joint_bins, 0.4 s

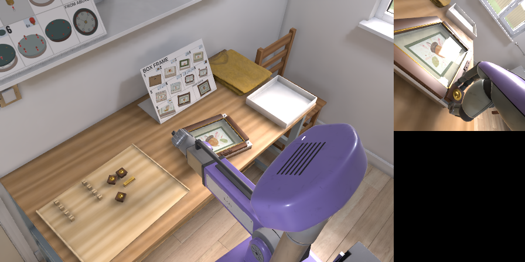R joints 5 78 102 -38 -83 96, 610 -159 72, -6 -1 -100, -8 -100 1, 33, tips 15 21 122, 24 69 123, 6 69 123, -8 29 64, -17 31 56. Torso joints 697. Base. Camera -173 553 1390, 52 -44 -73, -60 -80 6

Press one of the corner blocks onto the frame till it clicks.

128 125 129 128 130 129 49 128 128 128 128 128 128 128 128 128 128 128 128 128 128 128 128 128 128 128
